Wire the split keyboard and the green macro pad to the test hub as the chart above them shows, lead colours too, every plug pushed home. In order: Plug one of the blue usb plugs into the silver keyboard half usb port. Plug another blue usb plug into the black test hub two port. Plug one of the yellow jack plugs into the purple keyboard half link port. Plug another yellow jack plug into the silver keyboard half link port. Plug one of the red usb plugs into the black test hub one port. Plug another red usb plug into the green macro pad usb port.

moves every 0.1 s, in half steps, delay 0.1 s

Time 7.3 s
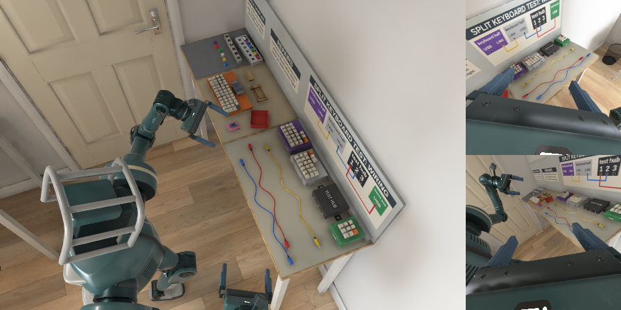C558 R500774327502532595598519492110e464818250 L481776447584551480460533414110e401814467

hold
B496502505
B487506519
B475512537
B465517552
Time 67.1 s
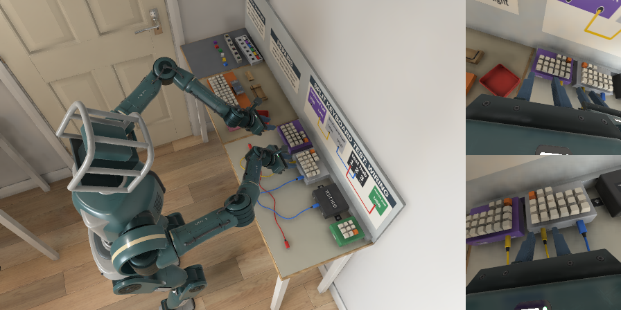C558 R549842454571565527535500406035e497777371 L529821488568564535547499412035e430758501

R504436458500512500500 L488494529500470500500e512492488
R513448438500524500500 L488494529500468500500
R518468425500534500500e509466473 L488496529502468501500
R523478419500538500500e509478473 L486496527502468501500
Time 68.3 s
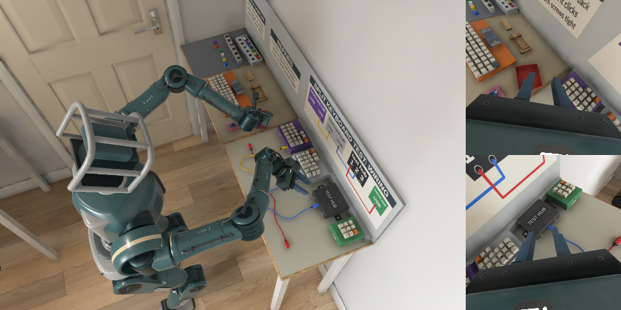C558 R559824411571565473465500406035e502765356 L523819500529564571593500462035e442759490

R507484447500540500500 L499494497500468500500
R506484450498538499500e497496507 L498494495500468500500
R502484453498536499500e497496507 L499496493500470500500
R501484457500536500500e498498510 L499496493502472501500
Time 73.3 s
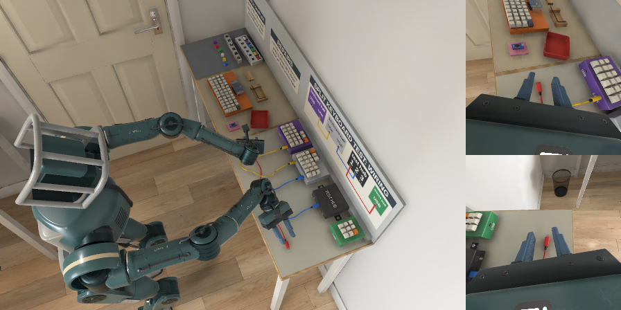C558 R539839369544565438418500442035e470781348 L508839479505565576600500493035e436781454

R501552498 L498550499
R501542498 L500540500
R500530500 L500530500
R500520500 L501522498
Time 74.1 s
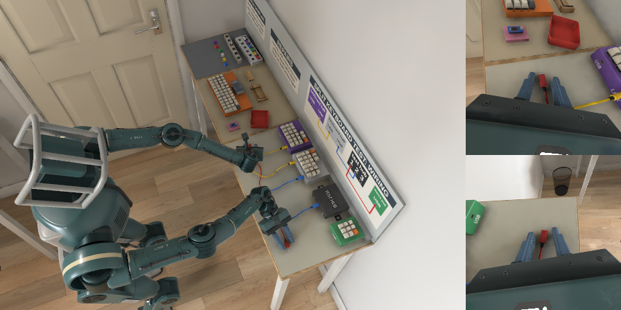C558 R539850369545564437418500442035e467788351 L508849479506564577600500493035e436788450

hold
hold
L496508501497500501500
hold
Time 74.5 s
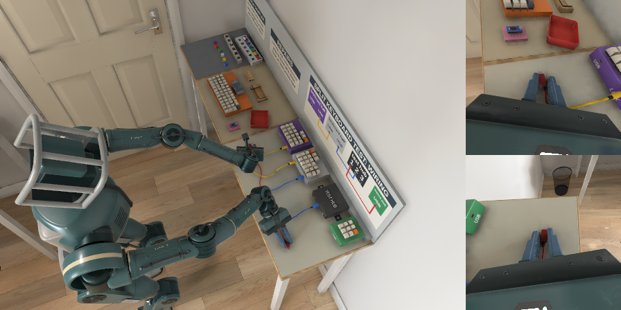C558 R539850369545564437419500442013e467788351 L508849479506564577600499492013e436788450

hold
hold
hold
R490496497 L490496499e500482515
R478482491e521462461 L477482495e495462536
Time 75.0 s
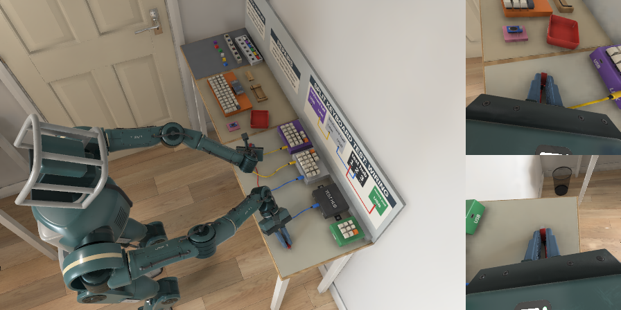C558 R539850369545564437419500442012e468788350 L508849479507564577600499492012e436786452

R454474481500500500500 L452474485e487446559
R429476473 L428476475
R414488468 L412488467
R408492466 L406494466
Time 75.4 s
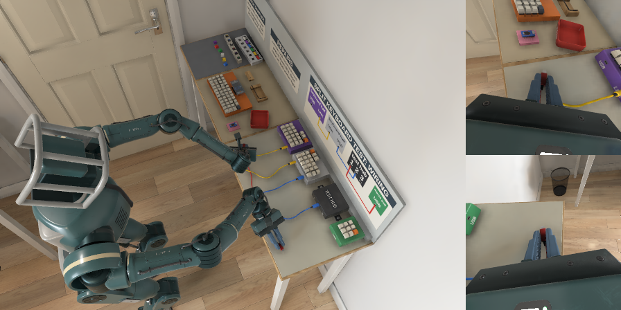C558 R527846365545564438419500441012e473778335 L496845475507564576600499492012e432776465

R408486466 L408486466
R417470469 L419470470
R448444479 L447444481
R480426491e498446480 L479426493e487450515
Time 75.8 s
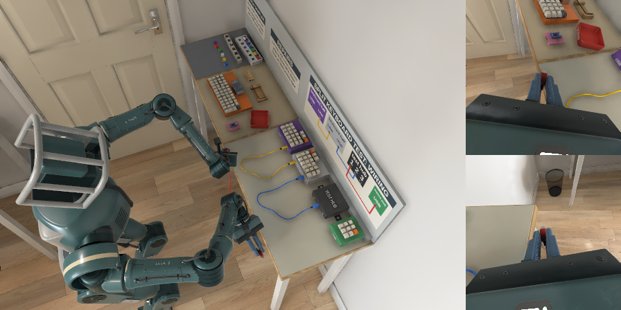C558 R509842358545564438419500441012e474772324 L478841468507564576600499492012e427769474

R496432501e496440494 L496432499
R499454502500500500500e495452503 L500454500
R500478500e496472505 L500478500
R502492501e498488499
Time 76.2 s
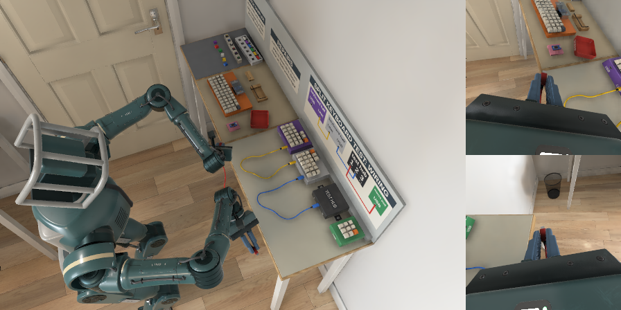C558 R508829358545564438419500442012e473762324 L477828467506565576600500492012e426763475

hold
hold
hold
hold
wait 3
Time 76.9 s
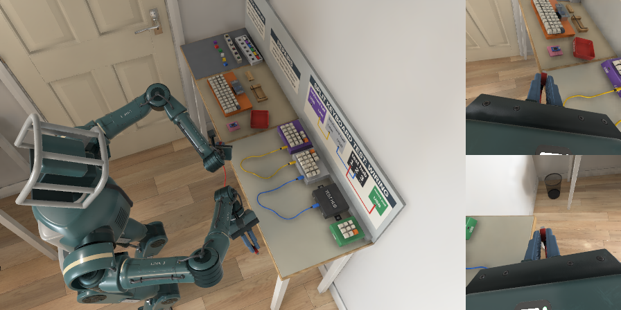C558 R508829358545564438419500442012e473762324 L477828467506564576600500492012e426763475

R509498505500492500500 L509496492500506500500
R516494509500484500500 L520492483500512500500
R524488512500474500500 L530488472500520500500
R529484514500468500500 L536486465500526500500
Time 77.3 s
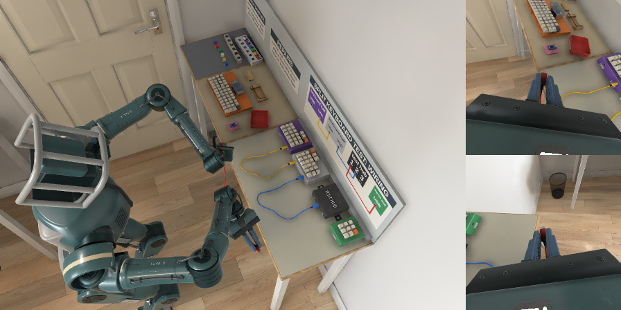C558 R511828359551564443426500433012e473761322 L481827464512564575599500484012e427762473

R531482516500466500500 L540484460500530500500
R530484518500464500500 L543482457500530500500
R532484519501464498500 L545482458500530500500
R532482519501464498500 L545482458500532500500
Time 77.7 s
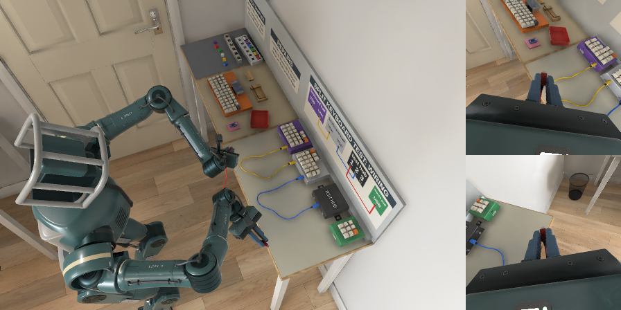C558 R518824363564564458445500416012e472757318 L490823455528564571593500463012e429760469

R530482518500464500500 L545484458501532498500
R529482520500464500500 L543484457501530498500
R529484520500464500500e492484474 L544484455500530500500e506486483
R530484518500464500500 L544482455500532500500e503484484
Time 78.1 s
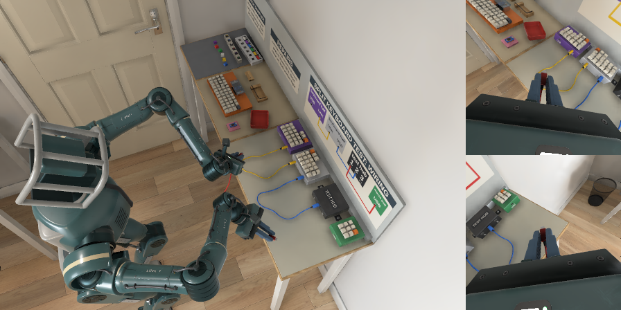C558 R524820367573564476469500405012e470754312 L499820446544564563582500443012e430758465

R530482518500464500500 L543482457500532500500
R527482519501464498500 L541482457498530499500
R527484521501464498500 L542484455498530499500
R527484519500464500500 L542484455500532500500
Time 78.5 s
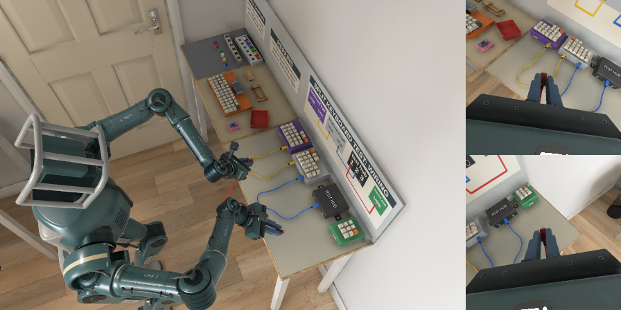C558 R530817371577564496496500400012e469753306 L508816437557564551567500426012e431756463

R527482519500464500500 L542484455500532500500
R527482519502464501500 L541482457500530500500
R525484519502464501500 L539484458500528500500
R524484518500466500500 L536486459501528498500
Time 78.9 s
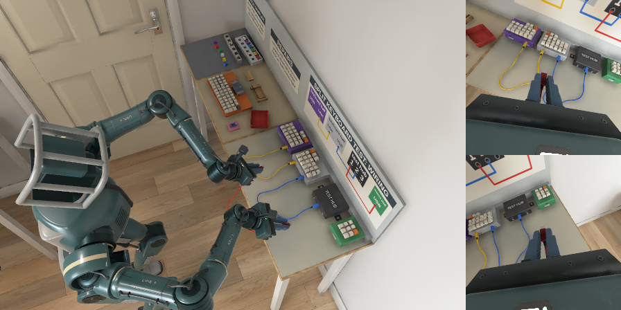C558 R536813375575564517522500402012e467753300 L517812427567564538549500413012e432756460

R520486515501472498500 L530488466501524498500
R515490511501480498500e496492494 L523490476500516500500
R506496506500488500500e498492499 L512494489498508499500
R501498503
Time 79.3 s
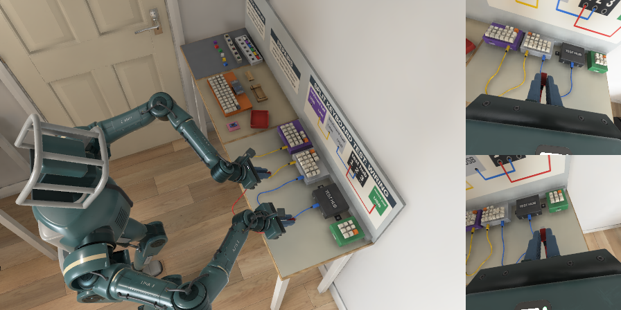C558 R539811378571564529537500407012e466752299 L522810422571564529538500407012e433756459

hold
L500502500
B501500500
B509496499
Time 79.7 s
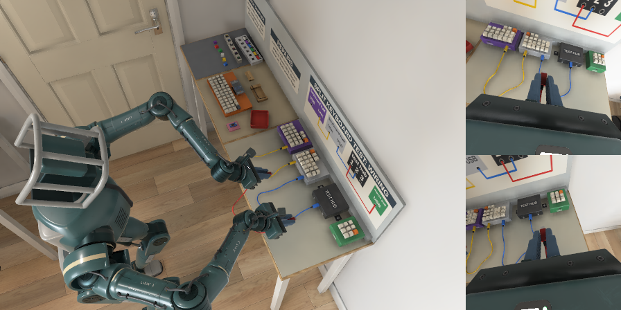C558 R540811378571564529538500407012e466752299 L522810422572564529537499407012e433756459

B522490497
B536483495
R507506498 L504504499501500503500 B546479494
B549478494
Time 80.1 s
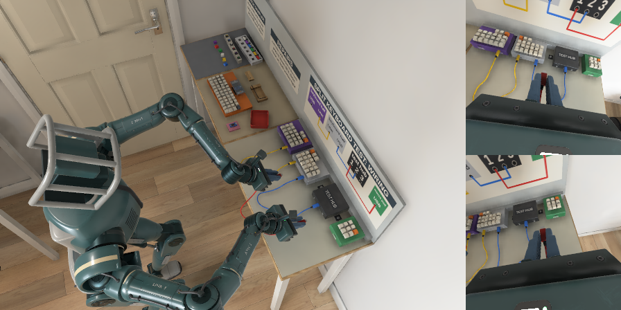C558 R554811374572564528536500407012e480752296 L537810418572564528536500407012e448756456

L500500500 B546479495
B536483496
B522490497
hold
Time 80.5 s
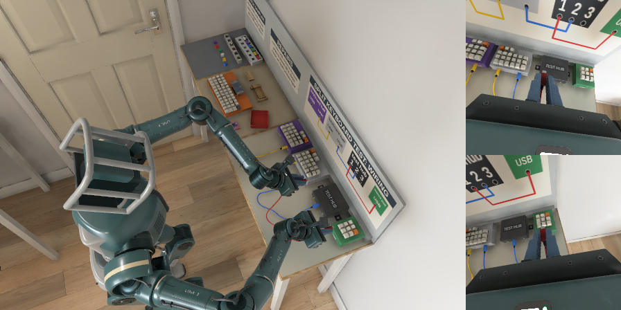C558 R572812369572564527535500406012e496752292 L555811414572564527535500406012e467756453

hold
hold
hold
hold
